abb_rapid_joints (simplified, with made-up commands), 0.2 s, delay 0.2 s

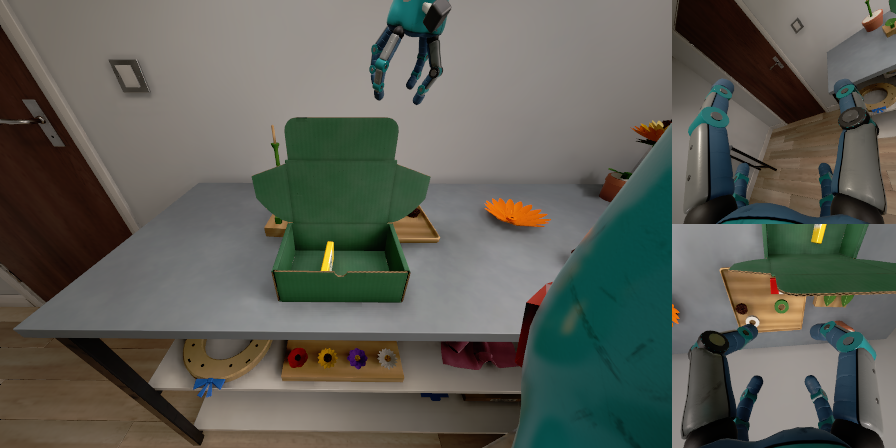R joints 30 94 -17 121 85 -88 38, 397 -456 332, 29 -13 -95, 96 3 29, 77, tips 0 -45 123, 45 0 123, 0 45 123, -45 0 123. L joints -31 16 76 141 -68 77 -123, 201 468 369, 93 -31 -18, -30 -95 5, 126, tips 0 73 123, 73 0 123, 0 -73 123, -73 0 123. Torso joints 539. Base. Head -44 34. Camera 139 -61 352, 60 -58 -56, -69 -72 0
T_ROB_R: MoveAbsJ [30.1,94.3,-17.4,121.2,84.6,-87.8,37.7], v10, fine, tool0;
T_ROB_R: g_MoveTo 76.8;
T_ROB_R: Set_thumb [0.0,-45.2,123.0];
T_ROB_R: Set_index [45.0,0.0,123.0];
T_ROB_R: Set_middle [0.0,45.0,123.2];
T_ROB_R: Set_ring [-45.1,0.0,122.9];
T_ROB_L: MoveAbsJ [-30.6,16.1,76.3,140.6,-67.8,77.1,-122.9], v10, fine, tool0;
T_ROB_L: g_MoveTo 126.1;
T_ROB_L: Set_thumb [0.0,72.7,123.1];
T_ROB_L: Set_index [72.8,0.0,123.1];
T_ROB_L: Set_middle [0.0,-72.8,123.1];
T_ROB_L: Set_ring [-72.8,0.0,123.1];
Set_torso [539.2];
Set_base [0.0,0.0,0.0];
Set_head [-43.9,34.0];

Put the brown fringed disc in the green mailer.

T_ROB_R: MoveAbsJ [20.6,95.3,-19.2,108.8,79.3,-76.8,24.4], v300, fine, tool0;
T_ROB_R: g_MoveTo 73.1;
T_ROB_R: Set_thumb [0.0,-43.2,123.0];
T_ROB_R: Set_index [43.1,0.0,123.0];
T_ROB_R: Set_middle [0.0,43.3,123.2];
T_ROB_R: Set_ring [-43.2,0.0,122.9];
Set_head [-43.8,34.0];
